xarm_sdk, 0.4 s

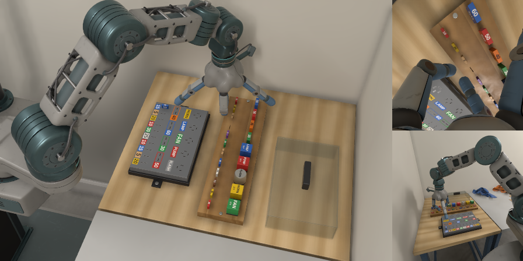R 531 308 870, 6 1 -100, 18 -98 0, 14, tips 0 -17 157, 124 0 138, 0 17 157, -124 0 138. Base. Camera 675 -619 1833, -15 64 -75, 97 24 1
arm.set_servo_cartesian([531.0, 307.9, 870.1, -180.0, -3.5, 10.4])
arm.set_gripper_position(75)
arm.move_thumb(0.0, -16.6, 157.4)
arm.move_index(123.7, 0.0, 138.4)
arm.move_middle(0.0, 16.5, 157.1)
arm.move_ring(-123.8, 0.0, 138.0)
base.move(0.0, 0.0, 0.0)

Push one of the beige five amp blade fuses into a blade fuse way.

arm.set_servo_cartesian([553.2, 312.6, 847.4, -179.9, -3.9, 0.1])
arm.set_gripper_position(77)
arm.move_thumb(0.0, -17.0, 157.7)
arm.move_index(123.0, 0.0, 138.6)
arm.move_middle(0.0, 16.3, 157.6)
arm.move_ring(-123.9, 0.0, 137.9)
base.move(0.1, 0.0, 0.0)
